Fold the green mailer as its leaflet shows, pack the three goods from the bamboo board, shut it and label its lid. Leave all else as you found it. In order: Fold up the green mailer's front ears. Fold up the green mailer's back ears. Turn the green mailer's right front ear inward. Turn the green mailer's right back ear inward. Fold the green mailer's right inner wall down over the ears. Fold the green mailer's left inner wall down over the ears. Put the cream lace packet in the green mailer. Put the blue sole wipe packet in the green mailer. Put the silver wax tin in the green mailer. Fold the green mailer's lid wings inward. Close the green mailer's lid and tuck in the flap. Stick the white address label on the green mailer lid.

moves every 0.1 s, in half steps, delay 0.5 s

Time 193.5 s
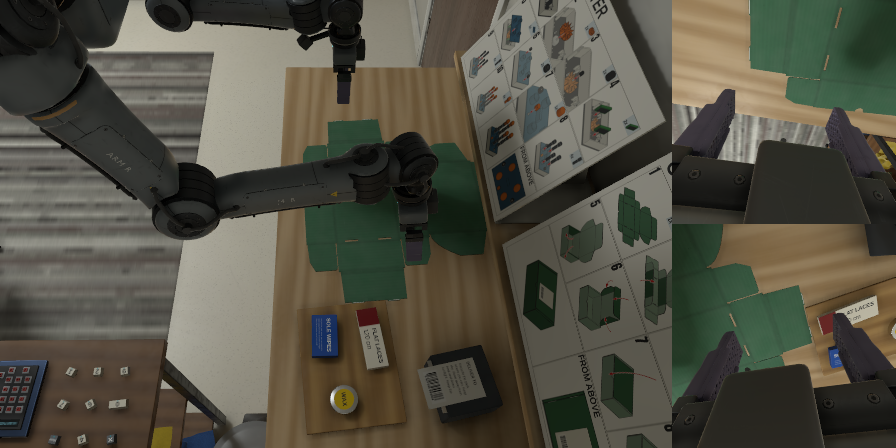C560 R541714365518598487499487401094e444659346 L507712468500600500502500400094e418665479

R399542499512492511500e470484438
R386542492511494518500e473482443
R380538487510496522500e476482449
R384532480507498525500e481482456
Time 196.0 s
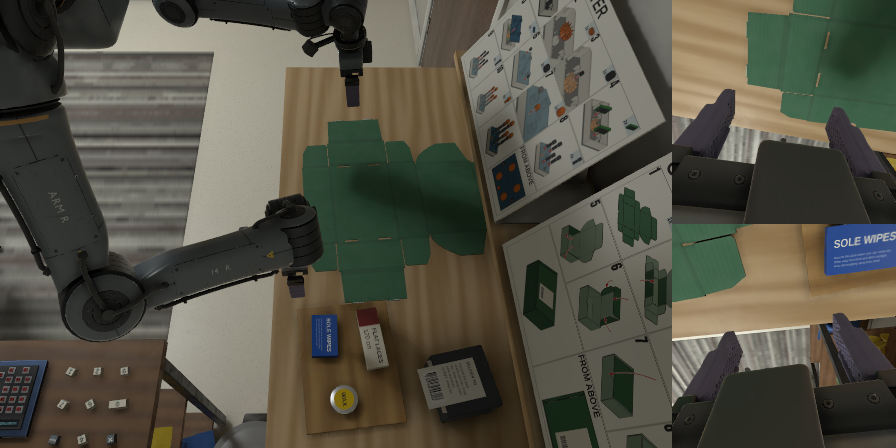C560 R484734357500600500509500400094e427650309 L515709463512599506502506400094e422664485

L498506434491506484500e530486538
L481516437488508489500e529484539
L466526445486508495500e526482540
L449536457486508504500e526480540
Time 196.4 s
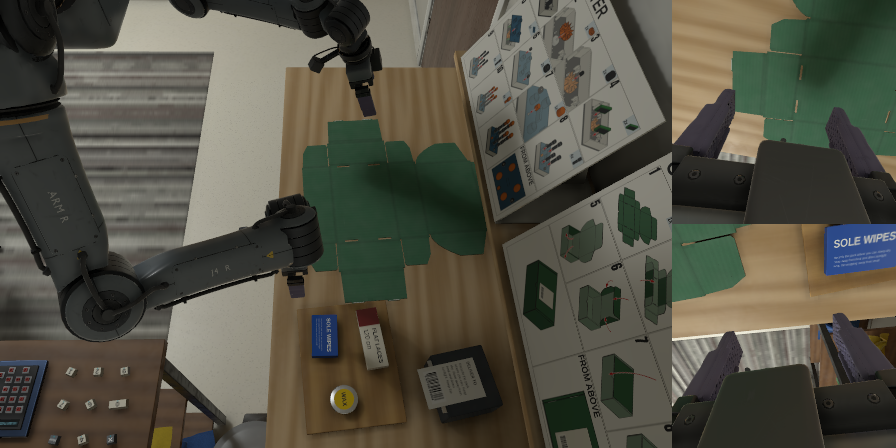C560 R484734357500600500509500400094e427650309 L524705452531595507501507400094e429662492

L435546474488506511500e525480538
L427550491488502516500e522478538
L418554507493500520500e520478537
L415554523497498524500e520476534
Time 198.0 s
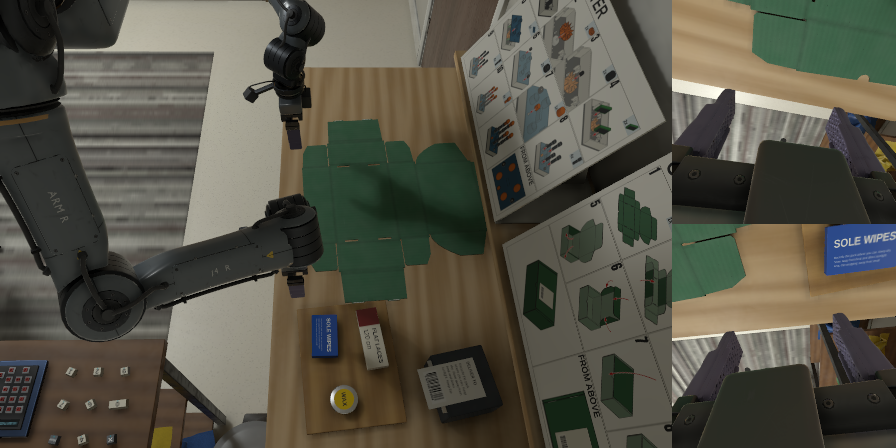C560 R484734357500600500509500400094e427650309 L477733453503600498507498400094e446645521

hold
B504503500
B514510500
B525519500
B533525500
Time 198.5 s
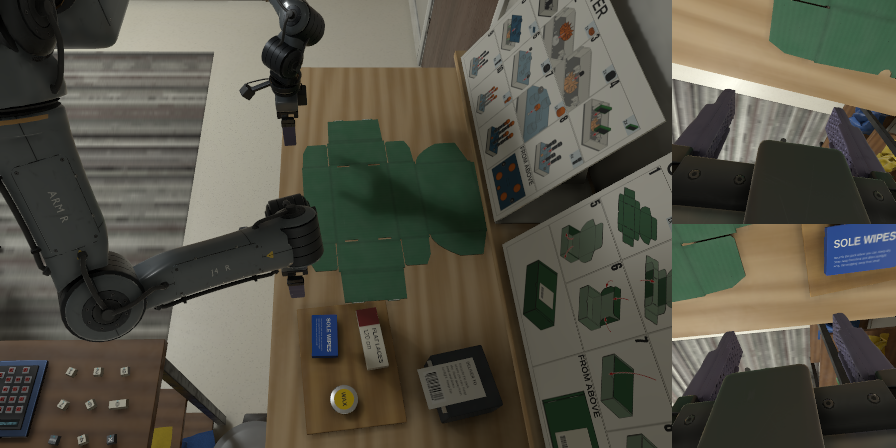C560 R484734357500600500509500400094e427650309 L475734455500600500509500400094e447645522

B532525499
B524519499
B511509500
hold
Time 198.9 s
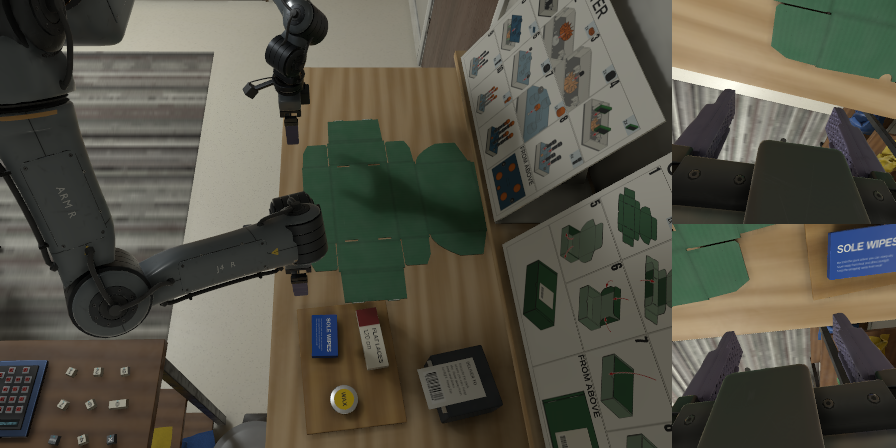C560 R489734361500600500509500400094e433650313 L480734459500600500509500400094e452645526

hold
hold
hold
hold
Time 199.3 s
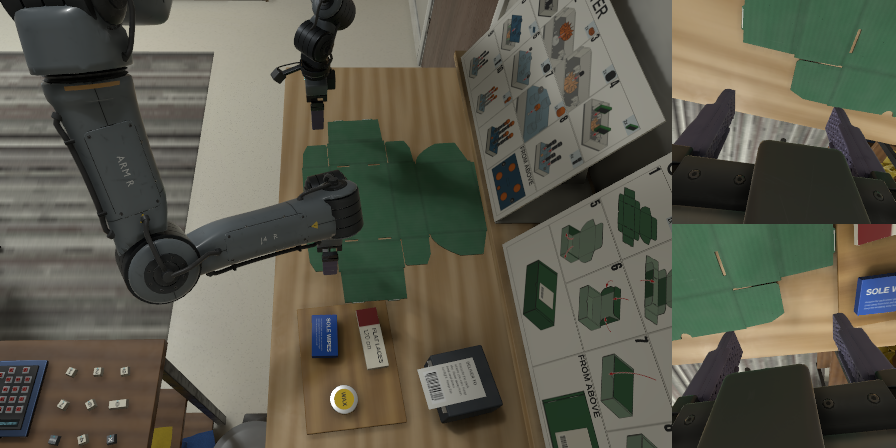C560 R501734370501600500509500400094e443650322 L492733469500600500508500400094e463645535

hold
R500508500500500500490 L500508500500500500490
R500516497500500500469 L500516500500500500469
R498526496 L499526501
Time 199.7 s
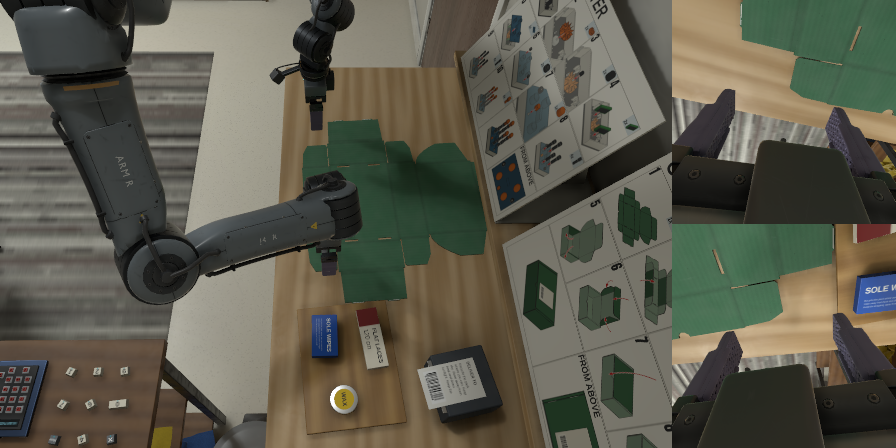C560 R499734369500600500509500400094e443650322 L491734467500600500508500400094e462645534

R500534494500500500460 L499534501500500500460
R500538497500500500461 L499538501500500500460
R500538497500500500460 L500538500500500500460
R498536496500502500469 L499536501500500500462
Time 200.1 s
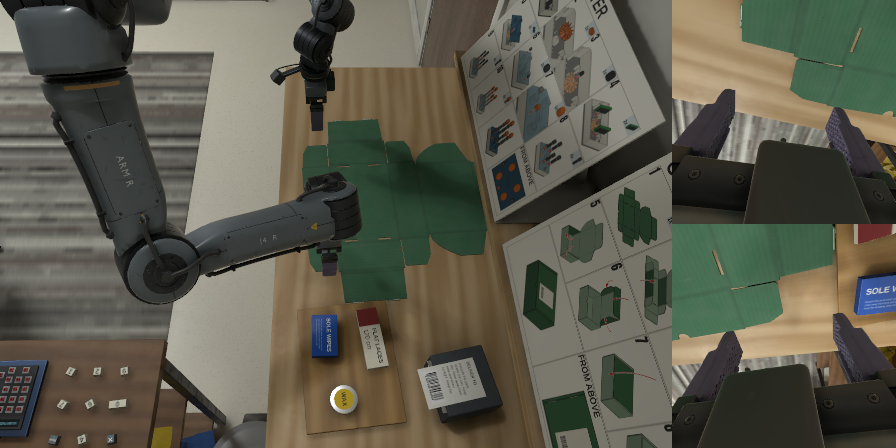C560 R499735369500600500509500400094e443650322 L491735468500600500508500400094e462645534

R500536494500502500469 L499536501499500499461
R498536496 L500536503
R500536497501500499490 L500536503500500500483
R500534497 L500534500
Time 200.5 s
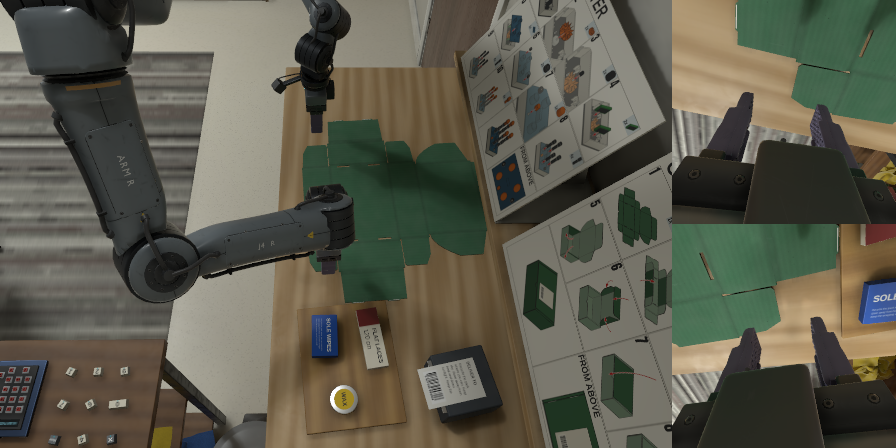C560 R499744368500600500509500400038e442650322 L491744468500600501508501400045e461647532

R500530497 L500532497
R500528500 L500528500
R501526501 L500526500
R501522501 L500524500
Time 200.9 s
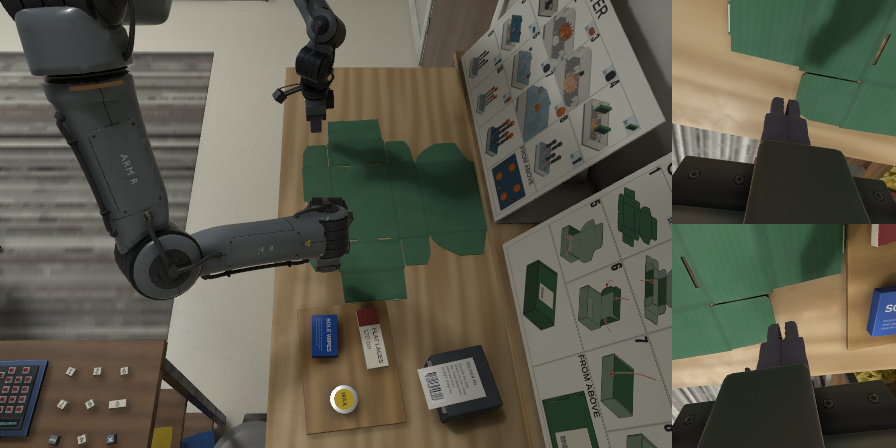C560 R499752367500600500508500400000e443651324 L491752468500600500508500400000e460648530

R500520500 L500520500e507500493
R499516499 L499514501
R500510500 L500508500
R500504500
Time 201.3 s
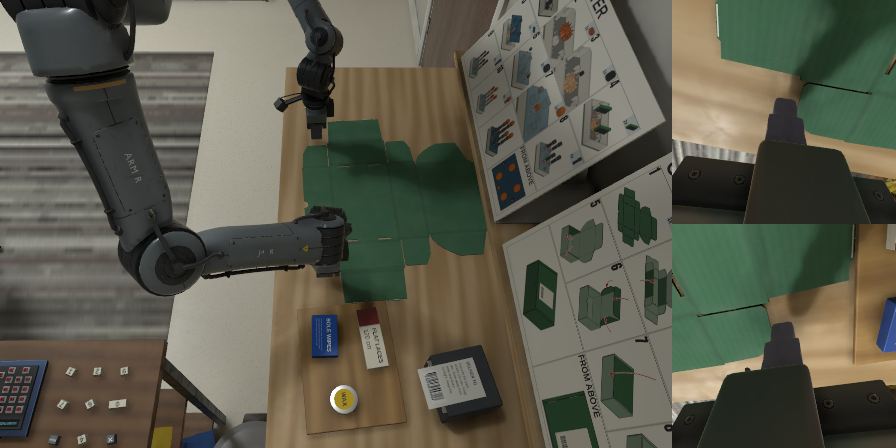C560 R499758367500600500508500400000e443652325 L491758468500600500508500400000e460649528

hold
hold
R499502504 L500502494
R499500507 L500502492
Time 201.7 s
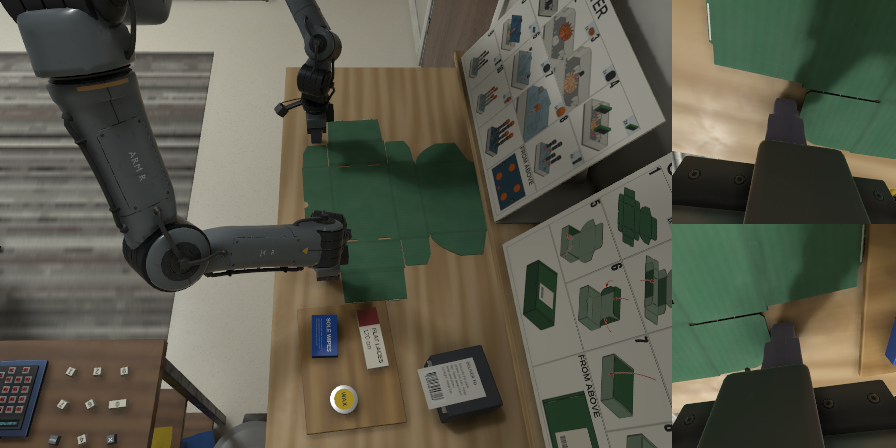C560 R499762367500600500508500400000e444653327 L491762468500600500508500400000e461650526

R498500511 L499500486
R498500509 L500500482
R497496506 L499498489
R496494507 L498494496
R489492512 L496492502
R479494521500502500500 L489492512497502500500
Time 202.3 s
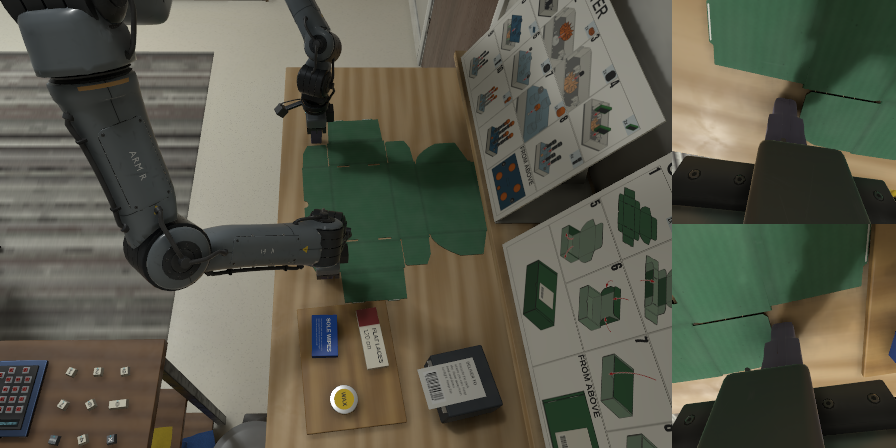C560 R499762368500600500508500400000e444653328 L491762467500600500508500400000e461650525

R462496533501504501500 L479494524497506500500
R451498542503506500500 L469498534499506501500
R446500546503506500500 L467500537500506500500
R449500543500506500500 L469500534499506499500
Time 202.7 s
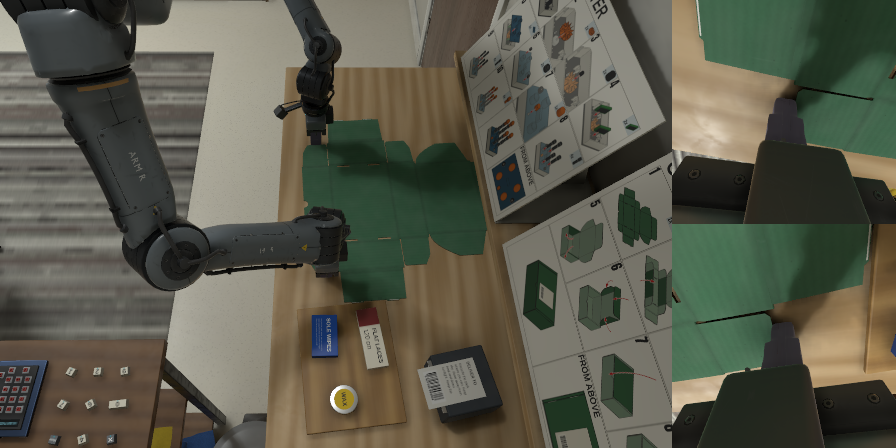C560 R498761369500600499508499400000e443653327 L490761467500600501508501400000e461650526

R461500535500504500500 L477498525497506500500
R475500526503504500500 L487498515
R489498515503502500500 L495500503
R496498507
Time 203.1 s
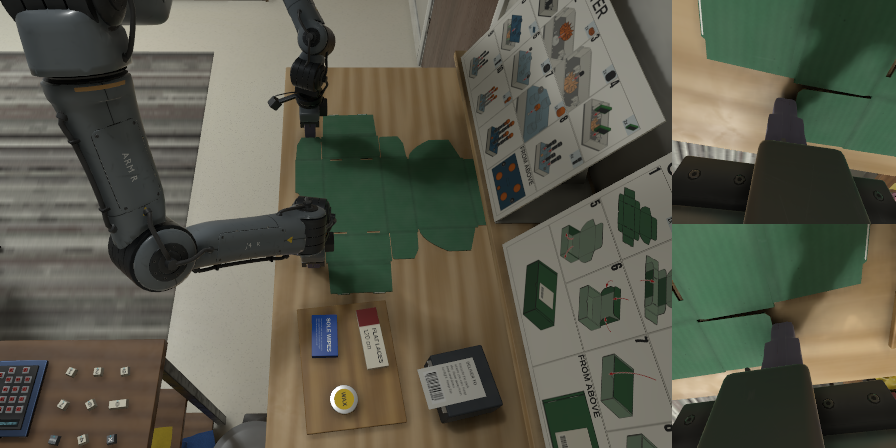C560 R488760376500600500504500400000e437654328 L485761474500600501504501400000e458648533

hold
hold
R500494506e505498497 L498494493
R499490507 L498488493
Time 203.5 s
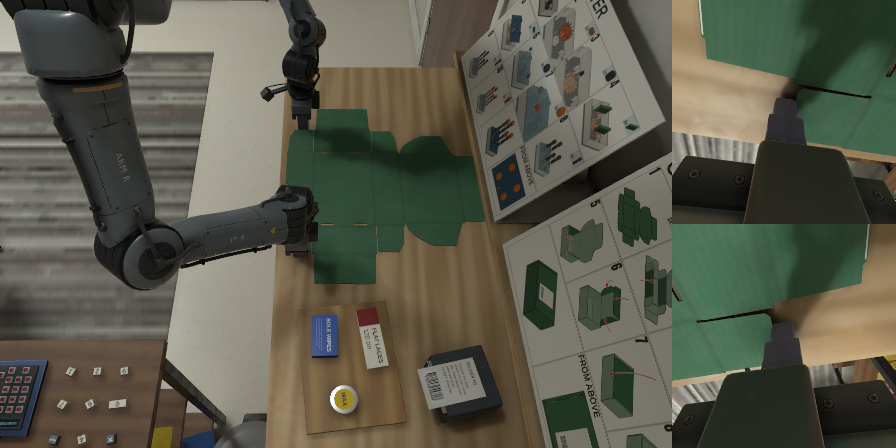C560 R482760381500600499501499400000e434655329 L481761479500600501502501400000e455646537

R500484508 L500482492
R499478513 L499478489
R501476514 L499476486e507494504
R501476514 L501476484
R499480510 L499480489
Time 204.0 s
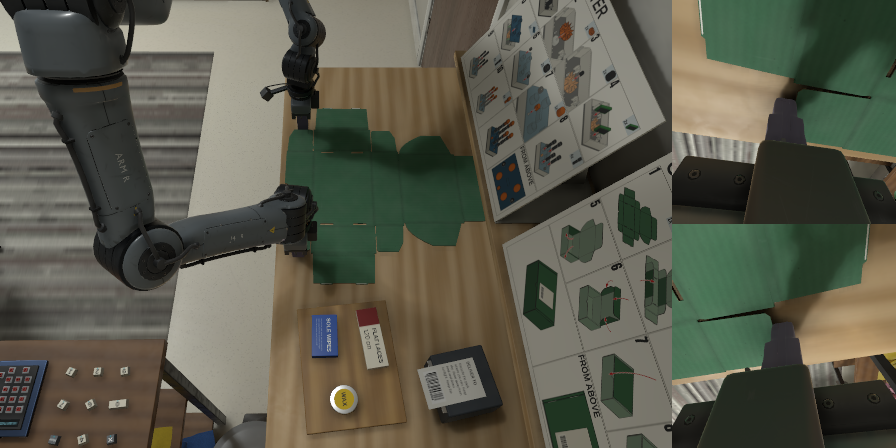C560 R482760381500600499501499400000e434655328 L481760479500600501502501400000e455646537

R499486501 L500486497
R499502489 L499500510
R502518480 L501516520
R500532482 L500532518
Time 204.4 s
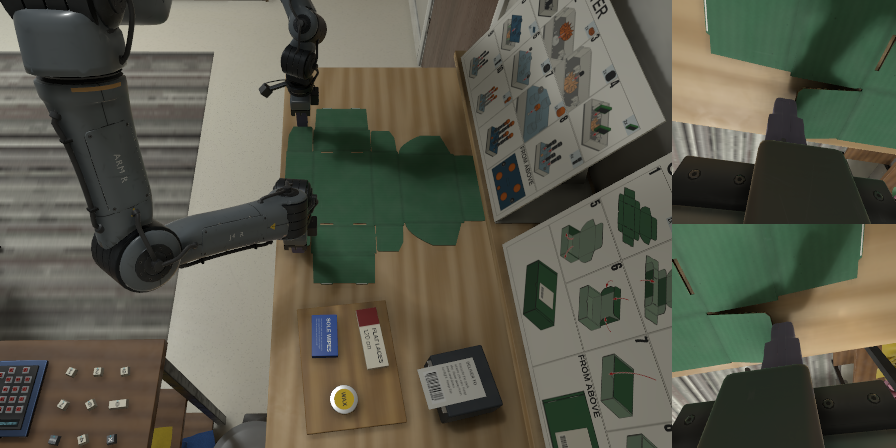C560 R482755382500600499501499400000e433654328 L481755478500600501502501400000e456645539

R500536492 L500538508
R501530501 L500530497
R500518508501500499500 L500518492499500499500
R501504511511500499500 L499502489490500499500
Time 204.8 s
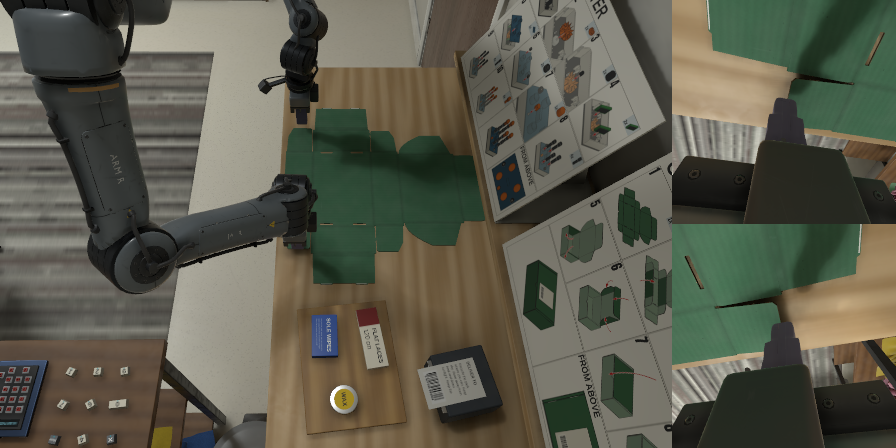C560 R482754381500600500501500400000e433654326 L481754479500600500502500400000e455644540

R499492510521500500500 L498492490479500500500
R499486510534500501500 L501488490465500501500
R498484511544500502500 L499484489455500500500
R499484516548500500500 L501482484452500500500e484476536
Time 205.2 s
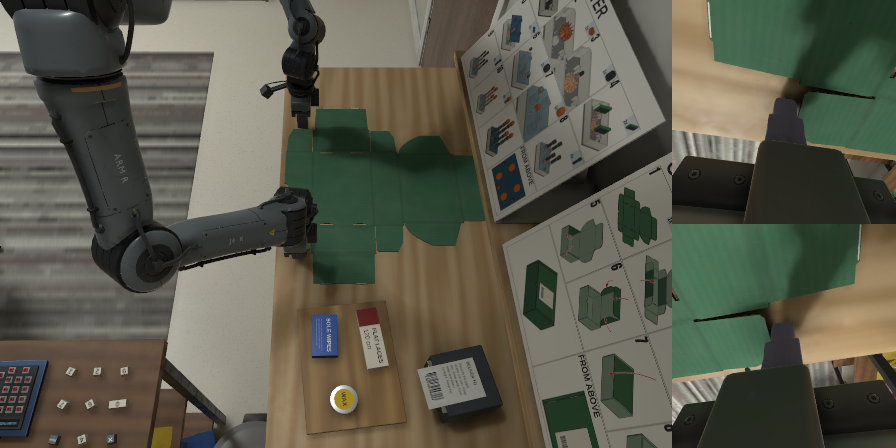C560 R483761380500600500501500400000e434655328 L481761480500600500502500400000e455646537

R500482521545500500500 L499482477455500500500
R499478531534500501500 L501478469466500499500
R498476541521500500500 L500474457479500500500
R498476541e500500500 L500474457
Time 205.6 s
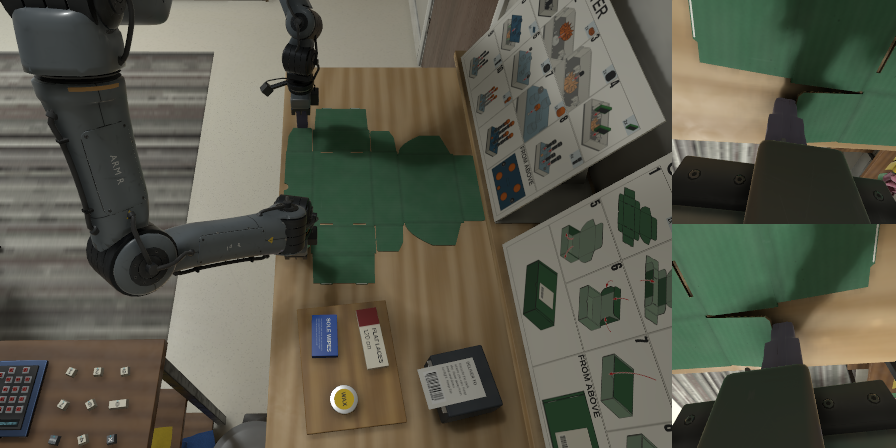C560 R482760381500599516501516401000e432653325 L481760478500599484502484401000e453643542

R501474541499500499500 L500474457501500499500
R501476547490500499500 L502478453508500500500
R499482552484500499500 L500484449516500501500
R500492554482500500500 L500492446521500500500
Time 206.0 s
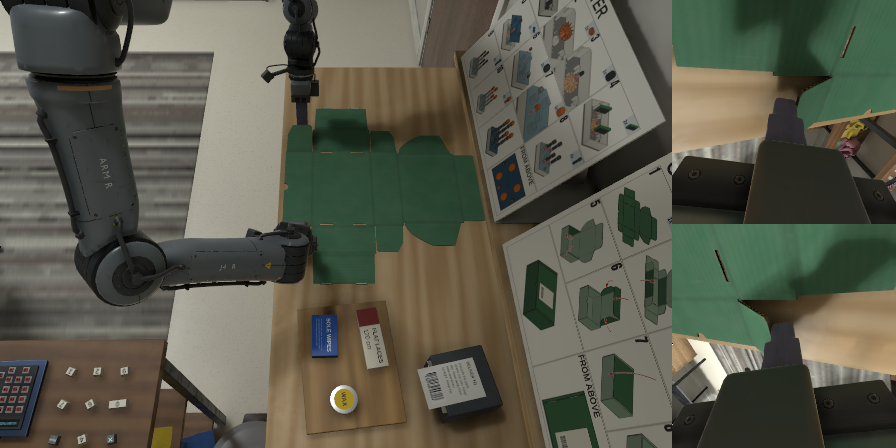C560 R482755387499588548501548412000e430651322 L481755473500588452501452412000e449639548

R500504554479500500500 L501504445521500500500
R500516551477500501500 L501518448521500500500e529532440
R500528548477500501500 L500528455524500500500
R501538538479500500500 L502536462523500499500
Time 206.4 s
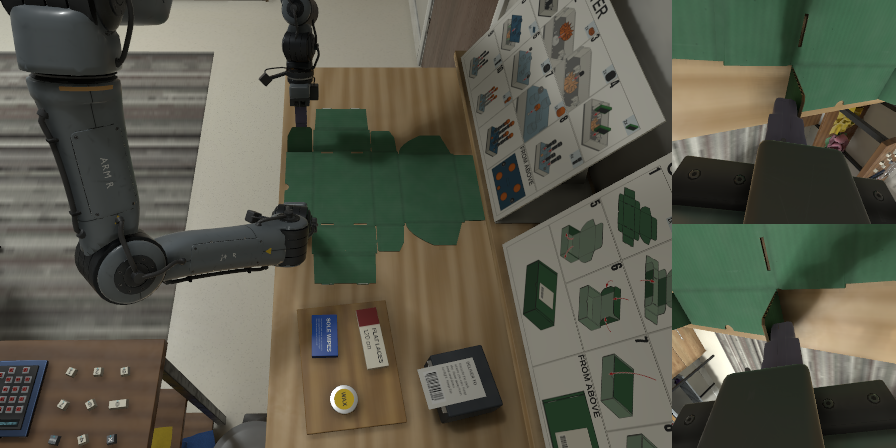C560 R482749397499589545501545411000e431653324 L481749463500589454501454411000e451641545

R500542527480500498500 L498542472518500500500
R499530516487500499500 L498532485513500501500
R499514507494500500500 L500514494507500501500
R500488492500500500500 L499490507500500500500
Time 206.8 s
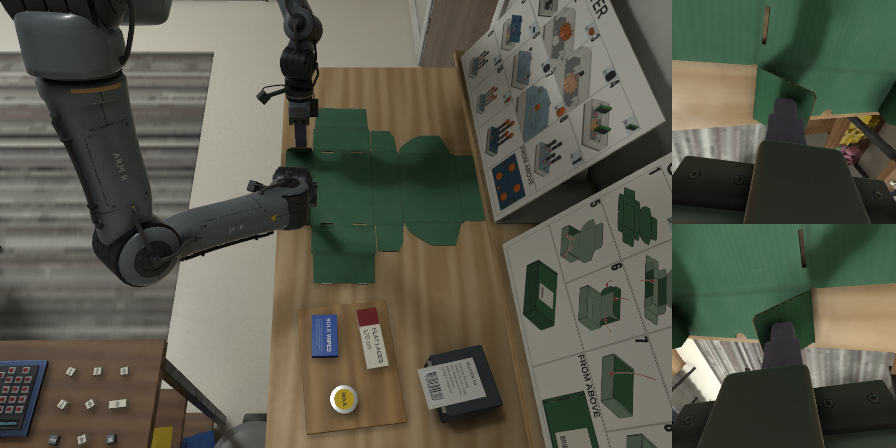C560 R482751408499595530501530405000e434658335 L481752451500595470501470405000e457648533

R500466479506500500500 L500466521494500500500
R501456460508500500500 L500456543492500500500
R500456443511500499500 L500456557489500501500e490462574
R503474430513500501500 L504474568487500499500e488458573
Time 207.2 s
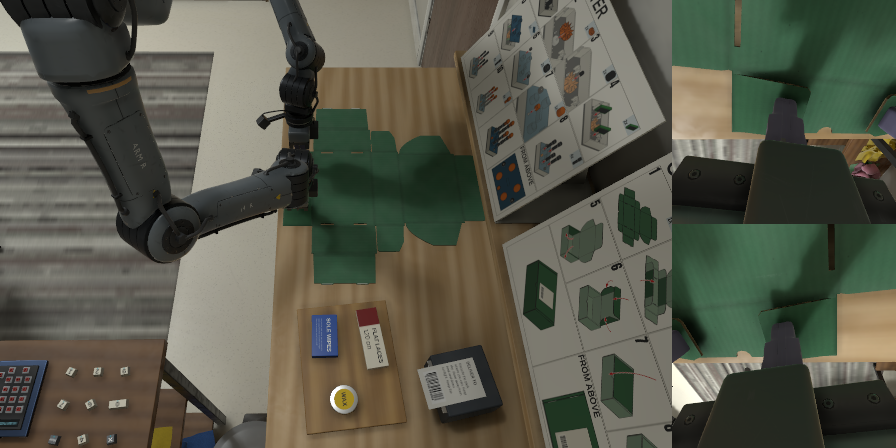C560 R482759414499598518501518402000e437661343 L481759446500598482501482402000e459653523

R516494425510500501500 L515492573490500499500
R548504438503500500500 L547504564497500500500
R581508452494500500500 L581508551506500500500
R608508460487500499500 L604508540513500501500
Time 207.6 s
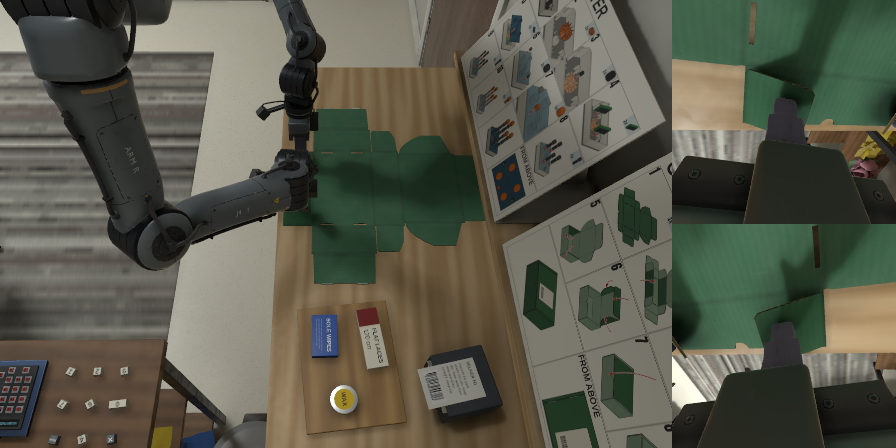C560 R482751407500597522501522403000e432657333 L481751453500597477501477403000e457647535

R613508464483500501500e591502533 L613510536517500502500
R609512468482500500500e596496540 L611512532518500500500
R610516470482500500500 L609514531520500499500
R606520471480500501500 L605518532520500499500
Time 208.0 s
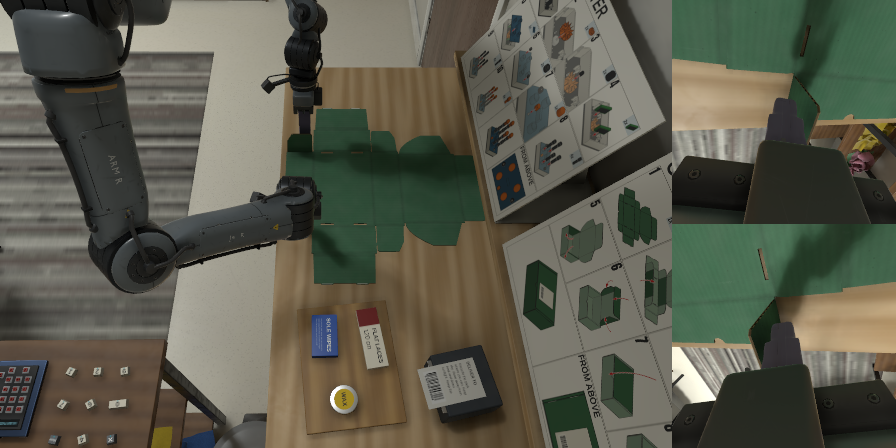C560 R489750393500596527501527404000e437655329 L488750467500596473501473404000e458642541

R602518473479500500500 L601520528518500500500
R582514480483500498500 L582516522516500501500
R556512483489500498500 L558512517513500501500
R525508490494500500500 L526508510508500500500
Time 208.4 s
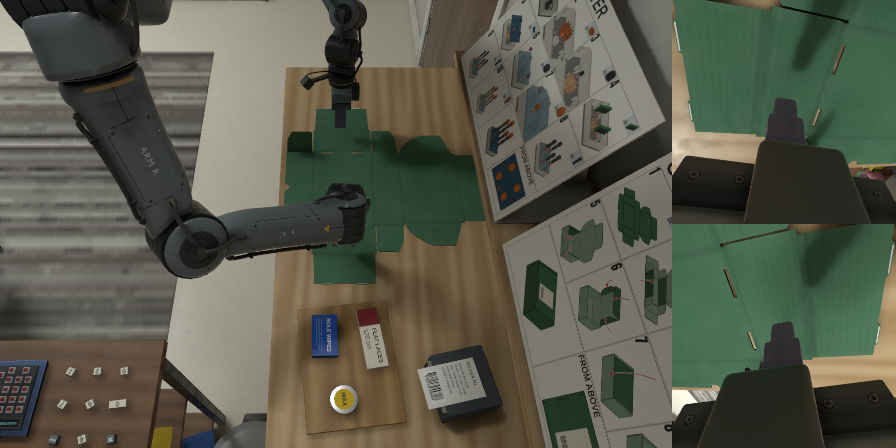C560 R514753385500599515501515401000e457654338 L513752475500599485501485401000e472642529

L506502503
R500500500
hold
R500500500
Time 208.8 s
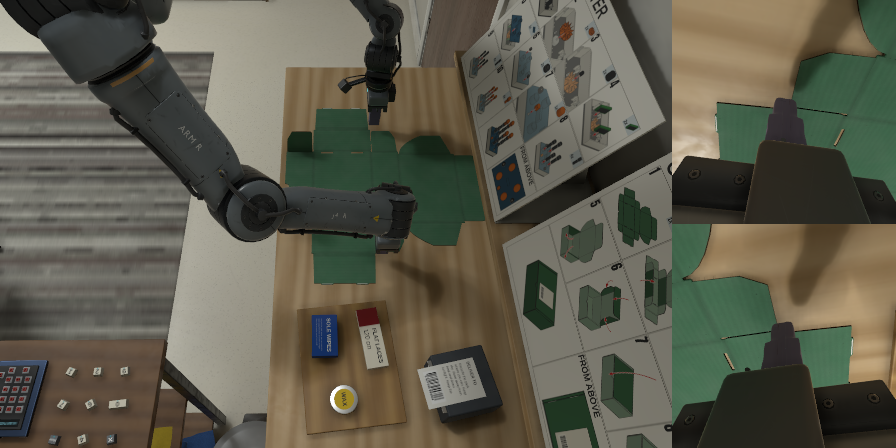C560 R535756380500600502501502400000e474650349 L533756481500600498501498400000e484641512

hold
R500506500 L500504500
R500514500 L500512500
R503518503 L499520499
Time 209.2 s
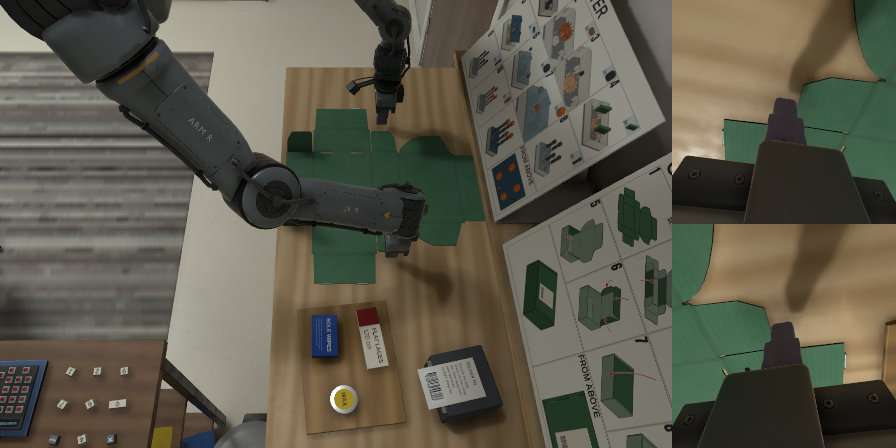C560 R536757379500600500501500400000e475650350 L535757482500600500501500400000e484640511

R502520504 L498522496
R502516507 L500516492
R501508511 L502508489
R501502511 L502502491
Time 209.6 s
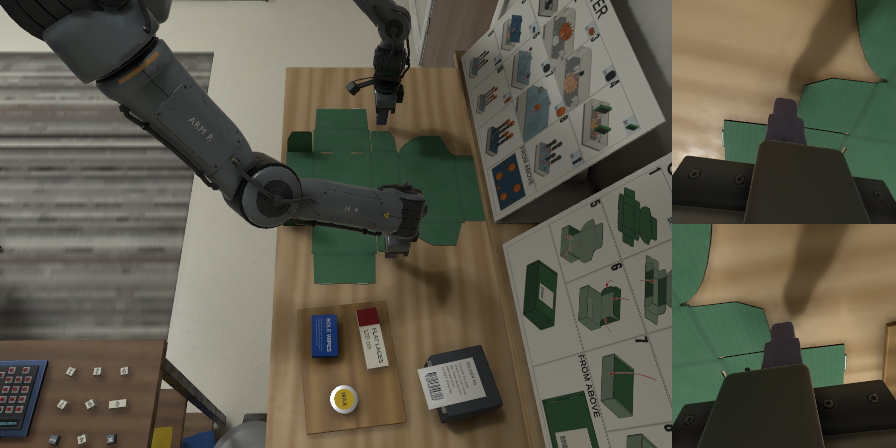C560 R536758379500600500501500400000e476650352 L535758482500600500501500400000e484641509

R500500506 L500498494
R496496504 L497496495
R493492505 L494492495
R480494504 L480492493e495498533
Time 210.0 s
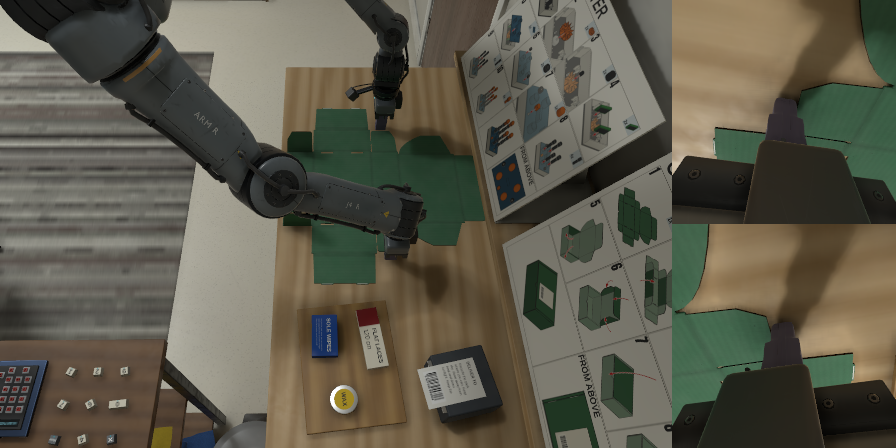C560 R537762381500600500501500400000e477649355 L535762480500600500501500400000e485642504

R461496505 L461496495
R442498505 L445500496
R435500504 L435500495
R434500505 L433500494
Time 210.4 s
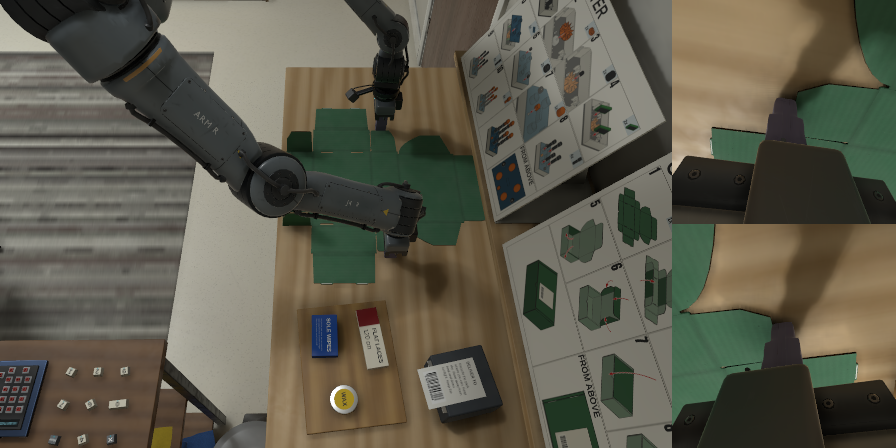C560 R536761381500600500501500400000e476650354 L534761480500600501502501400000e484642506

R434500505 L435500495
R435500504e456506466 L435500495
R437500505 L436500494
R448500504 L449498494
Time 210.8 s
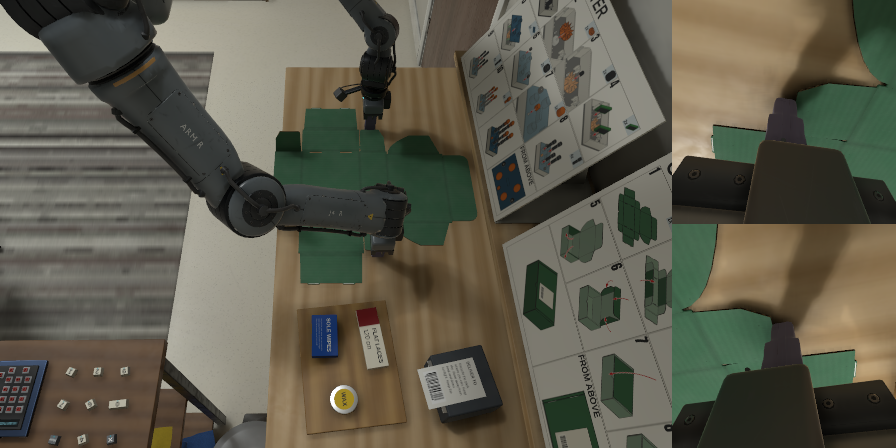C560 R525760381500600499501499400000e467654346 L524760480500600501501501400000e479643517

R463500505 L464498495
R482500505 L480500495
R493500505
hold
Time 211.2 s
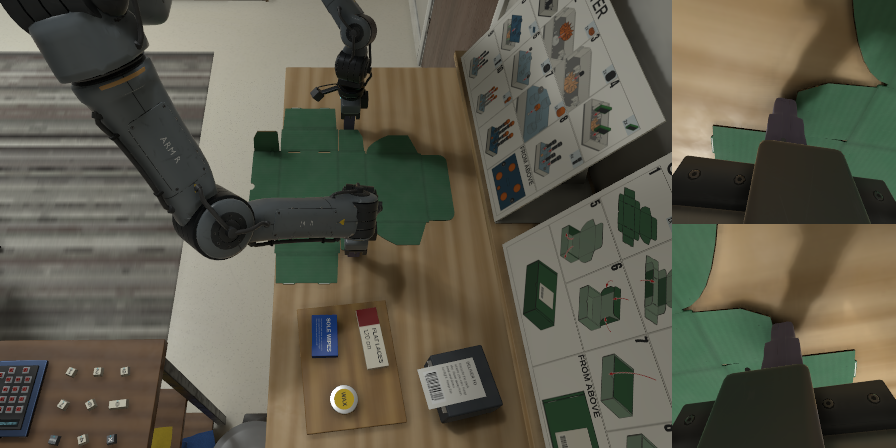C560 R511760381500600499501499400000e456655339 L510760480500600501502501400000e471645526

hold
R500494506 L501494493
R502488507 L502488491
R503484508 L504482490
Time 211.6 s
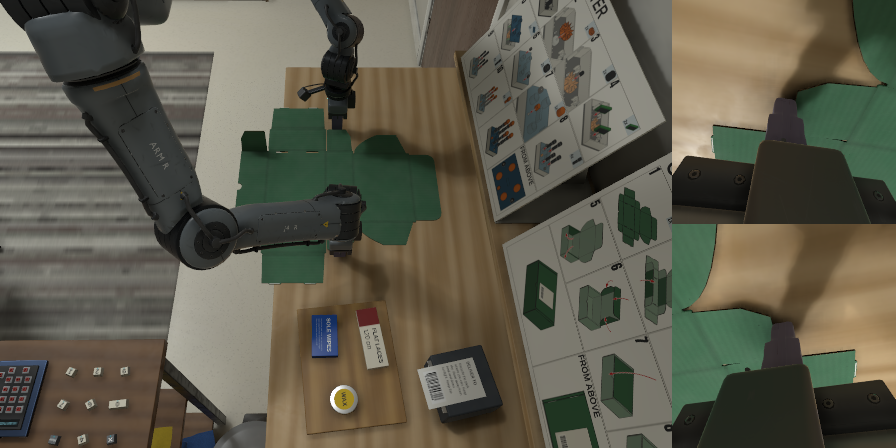C560 R506760381500600500501500400000e452656337 L505760480500600501502501400000e468645528

R503478511501498499500 L504478487e507492507
R504476514 L503476484e507492507
R501476514 L503476484e503494505
R499480510 L501480490e502494507
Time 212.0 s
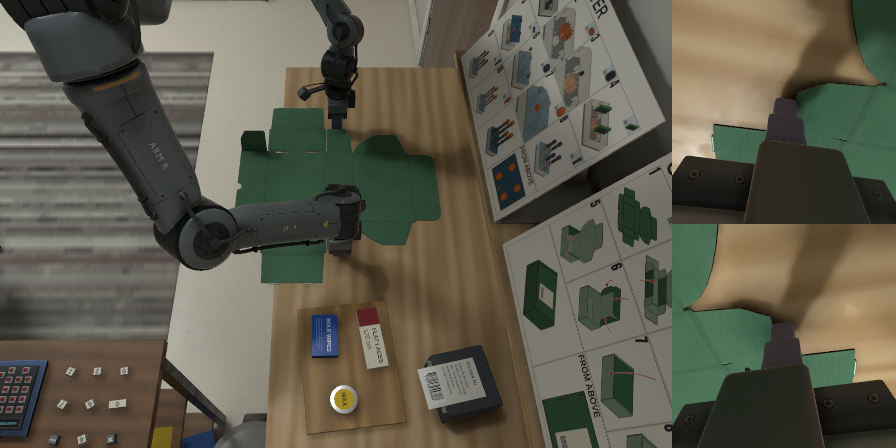C560 R506759381500600499501499400000e452656337 L505759479500600501501501400000e469645529

R500488500 L500486497497498500500
R501504487501500501500 L499502510
R500520479 L500520521
R499532483 L498534517
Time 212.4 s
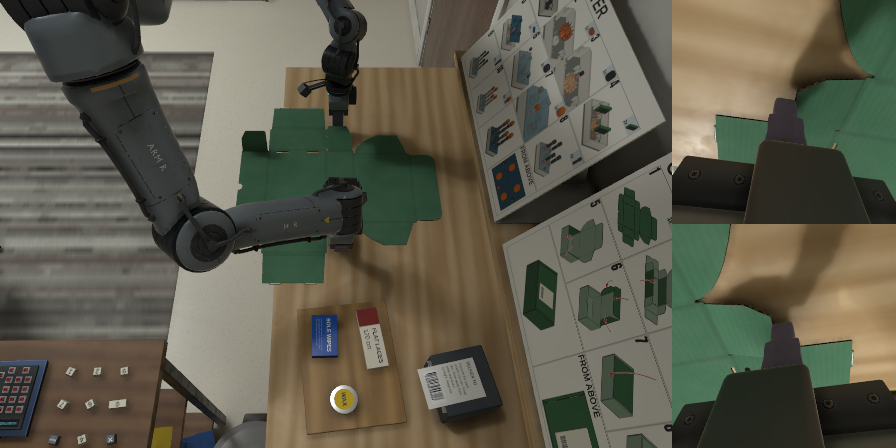C560 R507754383500600499502499400000e452655336 L505754478500600501501501400000e470643530

R500538494 L499538507
R502528504 L500528497
R502514510503500500500 L501514493497500500500
R501500511514500499500 L501502487487500499500
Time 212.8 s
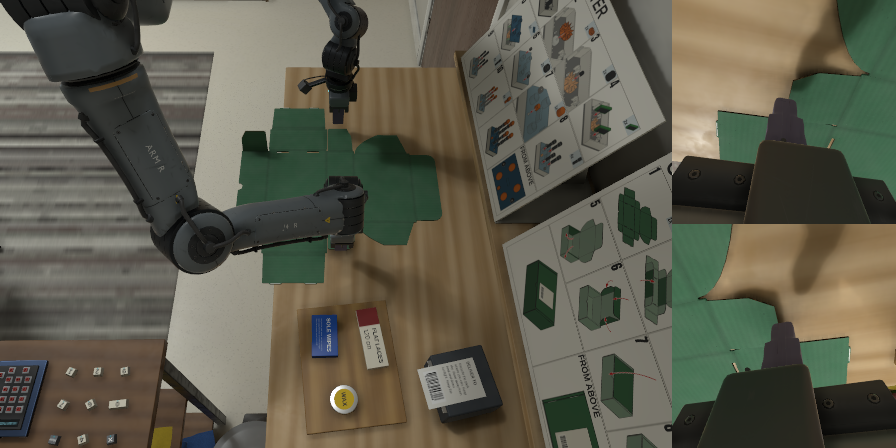C560 R507755381500600500502500400000e452655335 L505755480500600500502500400000e469643531

R499490510525500499500 L499492489474500499500
R498486509537500501500 L499486489460500499500
R498484514547500502500 L499482489453500498500
R500484518548500500500 L500480482453500498500
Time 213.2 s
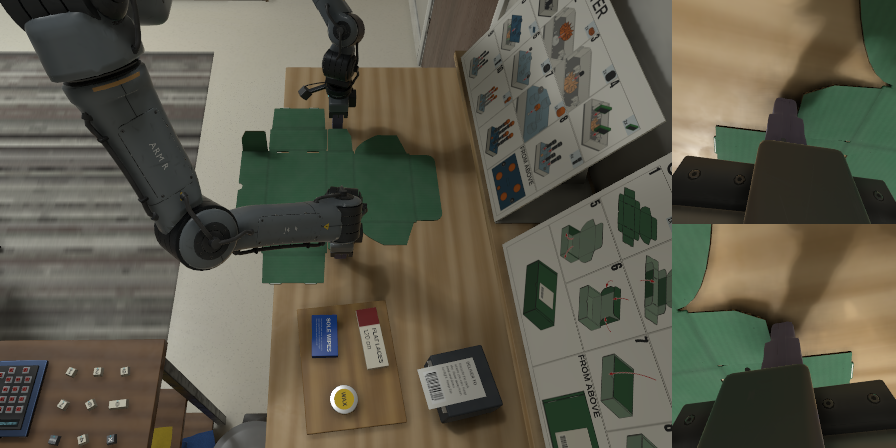C560 R507761381500600500502500400000e453656337 L505761480500600500502500400000e469645529

R499482526543500500500 L501480474457500500500
R498478536531500501500 L501478463467500500500e496496507
R498476544518500500500 L500476455482500500500
R500474543506500500500 L499474459
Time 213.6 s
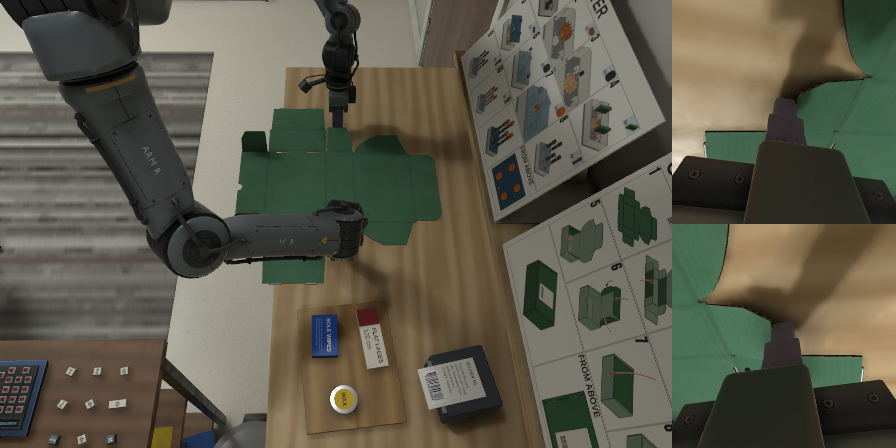C560 R507758383499596527502527404000e450654332 L505759478501596472502472404000e464642537

R498474544494500500500 L499474456506500500500
R499480550487500499500e503504511 L501480450513500501500
R500486554482500500500 L503486446518500500500
R502496555479500500500 L501498445521500500500
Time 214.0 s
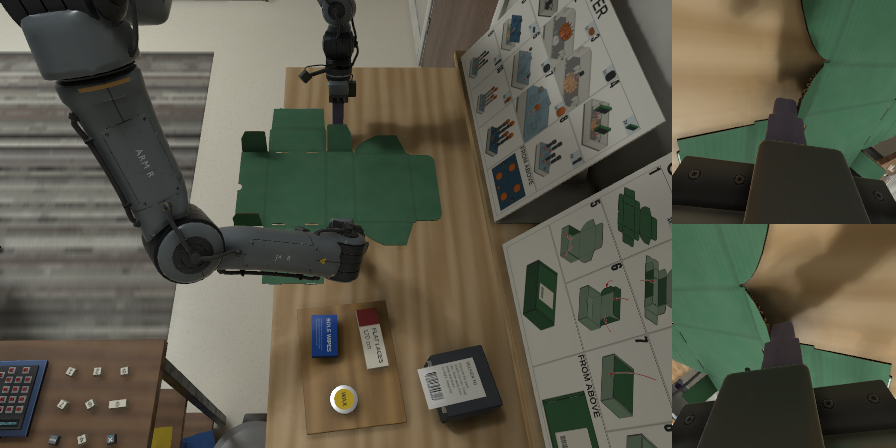C560 R507754389499587550501550413000e449654331 L505753472501587450502450413000e462641539

R499508555479500500500 L501510448523500502500
R497524551477500498500 L500524449524500500500
R500534543477500498500 L500532455523500499500
R500538533479500500500 L500540467521500500500
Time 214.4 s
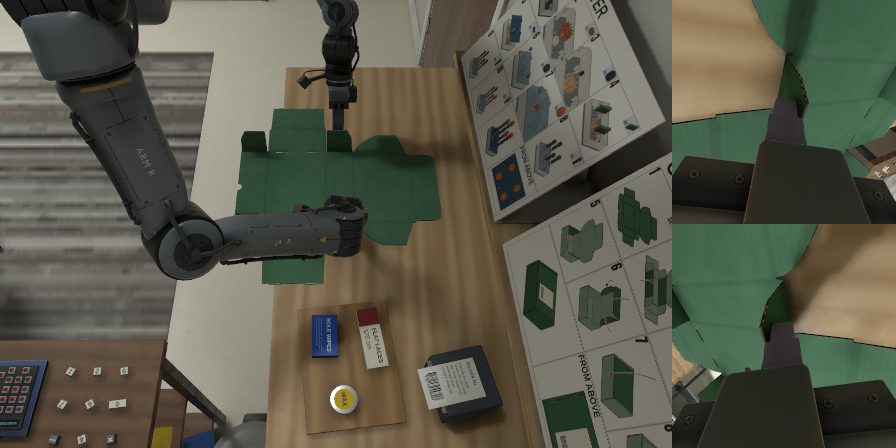C560 R506749400499591542502542409000e449655334 L505749461501591458502458409000e464643536

R500538521483500501500 L502538477518500500500
R501524511490500499500 L502522489
R500502500 L500502500
R499474486504500501500 L500476518497500500500e502488534
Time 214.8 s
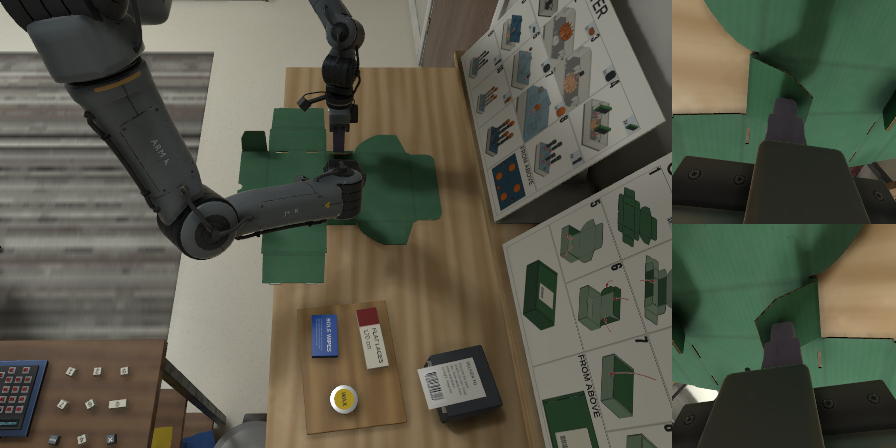C560 R506754411500597526502526403000e453658345 L505754449501597474502474403000e469647522

R500454467510500501500 L499456534492500500500e496478564
R501456445511500499500 L500454554489500501500
R498468431513500501500 L497466567487500499500
R489486431510500501500 L485486567490500499500
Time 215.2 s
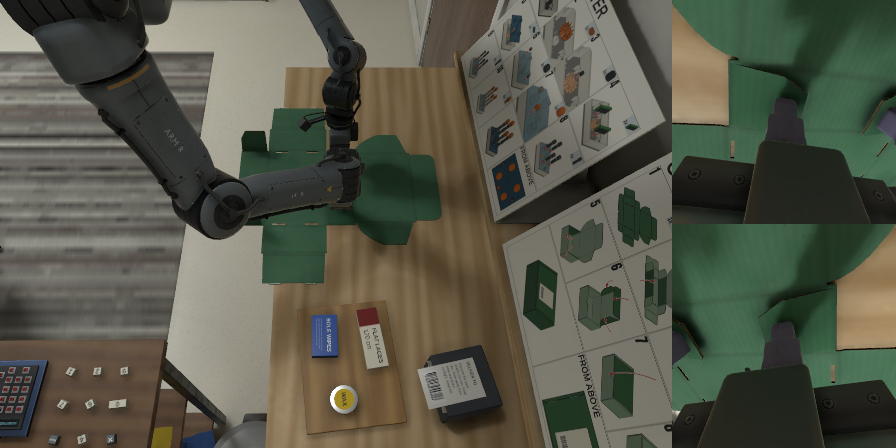C560 R506758414500598518502518402000e455659351 L506758447500598482502482402000e471649514

R474502442 L472504558494500500500
R447508463497500500500 L447512536501500501500
R425506484488500495514 L430512512511500499517
R419504500482502484500e436488461 L436512499515500498500e483506504
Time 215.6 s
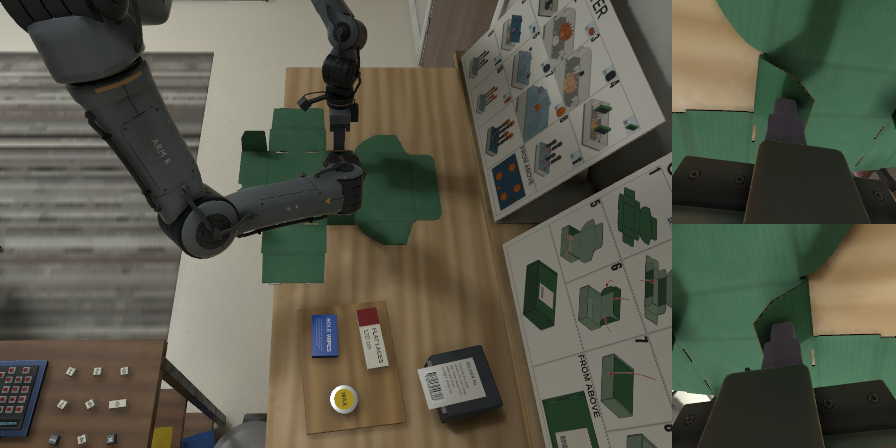C560 R506750405500597524502524403000e452658343 L506750456501597476502476403000e470646525

R424500510481504473533e440482457 L457512494514500496539
R439496515484504470500e454480461 L478508491510500495500
R448494516487504472500e486482471 L485508489510500495500
R455494514489504474500e508488483 L491508492507500495500
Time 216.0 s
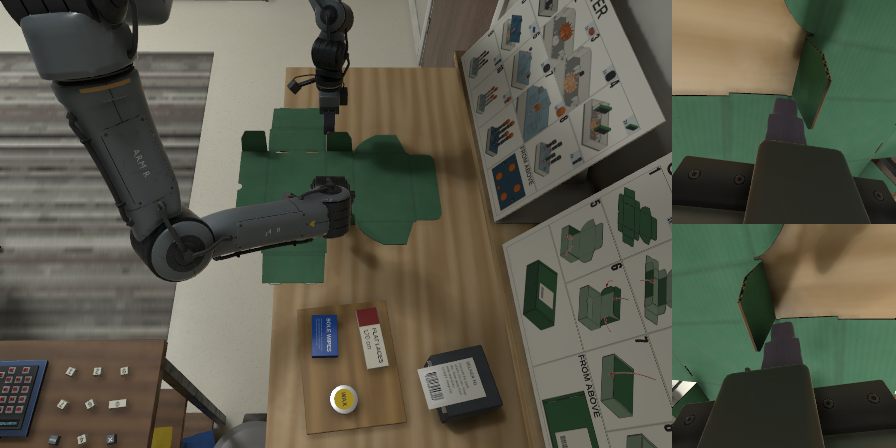C560 R496750395501597523502523403000e441655331 L495751466501597476502476403000e461643538

R459496509488502471511 L492508491507498495540
R457496512488502471500 L488510489510498495500
R459496509489504474500 L485510487511500494534
R476496506492502482500 L488510487512500492500
